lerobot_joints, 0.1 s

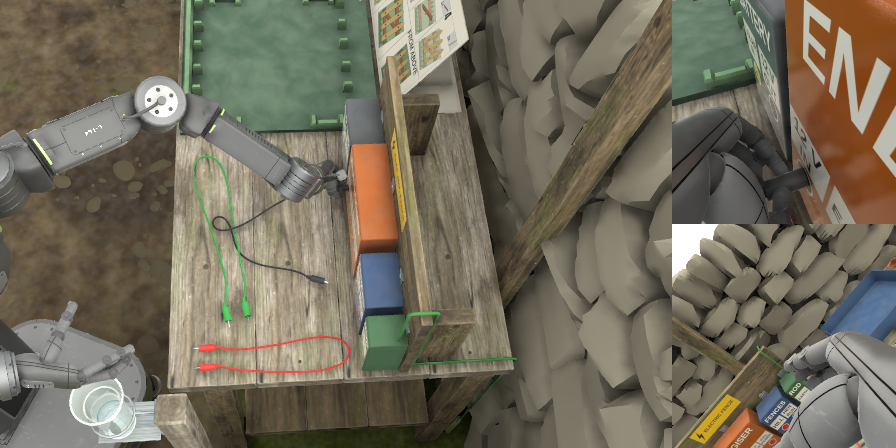R joints 98 43 -61 141 54 -69 162, 400 21 452, 21 97 -14, 94 -23 -23, 81, tips 13 -10 103, 18 89 104, 3 90 105, -11 90 102, -24 88 86. L joints 94 60 -124 66 -118 59 -28, 580 584 56, 56 6 -83, 40 -89 21, 1, tips 10 -31 89, 15 -51 93, 5 -38 53, -9 -37 47, -19 -36 43. Torso joints 686. Base. Camera 772 -194 1436, -11 45 -89, 94 35 6
{"right_j1.pos": 97.9, "right_j2.pos": 43.2, "right_j3.pos": -61.4, "right_j4.pos": 140.6, "right_j5.pos": 53.7, "right_j6.pos": -68.8, "right_j7.pos": 162.2, "right_grip.pos": 100, "right_thumb_x.pos": 12.5, "right_thumb_y.pos": -10.3, "right_thumb_z.pos": 103.3, "right_index_x.pos": 17.8, "right_index_y.pos": 89.0, "right_index_z.pos": 104.3, "right_middle_x.pos": 3.3, "right_middle_y.pos": 89.6, "right_middle_z.pos": 105.3, "right_ring_x.pos": -10.6, "right_ring_y.pos": 89.9, "right_ring_z.pos": 102.2, "right_little_x.pos": -23.6, "right_little_y.pos": 87.8, "right_little_z.pos": 85.8, "left_j1.pos": 93.6, "left_j2.pos": 59.6, "left_j3.pos": -123.8, "left_j4.pos": 65.8, "left_j5.pos": -118.3, "left_j6.pos": 58.7, "left_j7.pos": -27.6, "left_grip.pos": 1, "left_thumb_x.pos": 10.4, "left_thumb_y.pos": -30.9, "left_thumb_z.pos": 89.4, "left_index_x.pos": 14.8, "left_index_y.pos": -51.1, "left_index_z.pos": 93.2, "left_middle_x.pos": 5.1, "left_middle_y.pos": -37.7, "left_middle_z.pos": 52.7, "left_ring_x.pos": -8.9, "left_ring_y.pos": -36.6, "left_ring_z.pos": 46.9, "left_little_x.pos": -19.0, "left_little_y.pos": -35.8, "left_little_z.pos": 42.6, "t1.pos": 686.1, "forward.pos": 0.0, "left.pos": 0.0, "turn_left.pos": 0.0}

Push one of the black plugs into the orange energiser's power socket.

{"right_j1.pos": 97.9, "right_j2.pos": 43.1, "right_j3.pos": -61.4, "right_j4.pos": 140.4, "right_j5.pos": 53.7, "right_j6.pos": -68.8, "right_j7.pos": 162.1, "right_grip.pos": 100, "right_thumb_x.pos": 12.5, "right_thumb_y.pos": -10.3, "right_thumb_z.pos": 103.3, "right_index_x.pos": 17.8, "right_index_y.pos": 89.0, "right_index_z.pos": 104.3, "right_middle_x.pos": 3.3, "right_middle_y.pos": 89.6, "right_middle_z.pos": 105.3, "right_ring_x.pos": -10.6, "right_ring_y.pos": 89.9, "right_ring_z.pos": 102.2, "right_little_x.pos": -23.6, "right_little_y.pos": 87.8, "right_little_z.pos": 85.8, "left_j1.pos": 93.7, "left_j2.pos": 59.8, "left_j3.pos": -123.8, "left_j4.pos": 66.5, "left_j5.pos": -118.6, "left_j6.pos": 58.8, "left_j7.pos": -27.4, "left_grip.pos": 0, "left_thumb_x.pos": 18.9, "left_thumb_y.pos": -55.7, "left_thumb_z.pos": 70.9, "left_index_x.pos": 22.0, "left_index_y.pos": -22.6, "left_index_z.pos": 68.8, "left_middle_x.pos": 5.1, "left_middle_y.pos": -37.7, "left_middle_z.pos": 52.8, "left_ring_x.pos": -9.0, "left_ring_y.pos": -36.6, "left_ring_z.pos": 46.9, "left_little_x.pos": -18.7, "left_little_y.pos": -35.7, "left_little_z.pos": 42.6, "t1.pos": 686.0, "forward.pos": -0.2, "left.pos": -0.1, "turn_left.pos": 0.0}
